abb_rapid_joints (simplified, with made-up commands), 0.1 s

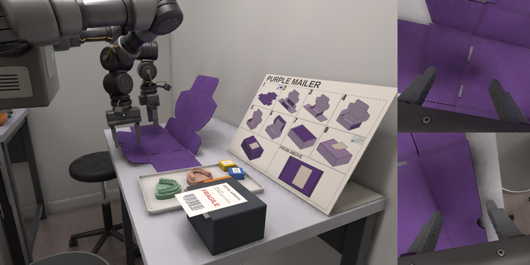R joints 101 -12 -120 121 -59 -9 129, 335 -5 28, 7 0 -100, -100 1 -7, 66. L joints 97 19 -111 114 -71 -5 4, 464 135 60, 7 1 -100, 0 -100 -1, 80. Torso joints 702. Base. Camera 221 -893 330, 39 87 -29, 92 -40 0
T_ROB_R: MoveAbsJ [101.4,-11.7,-120.2,121.4,-59.1,-9.3,129.1], v10, fine, tool0;
T_ROB_R: g_MoveTo 66.0;
T_ROB_L: MoveAbsJ [97.4,18.6,-110.9,114.3,-70.9,-5.3,4.0], v10, fine, tool0;
T_ROB_L: g_MoveTo 79.6;
Set_torso [702.3];
Set_base [0.0,0.0,0.0];

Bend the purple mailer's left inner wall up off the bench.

T_ROB_R: MoveAbsJ [102.1,-9.9,-119.9,121.4,-58.7,-8.5,127.4], v80, fine, tool0;
T_ROB_R: g_MoveTo 96.0;
T_ROB_L: MoveAbsJ [101.1,26.9,-109.7,118.2,-71.8,-1.3,-0.3], v400, fine, tool0;
T_ROB_L: g_MoveTo 66.2;
Set_base [-0.1,0.0,0.0];
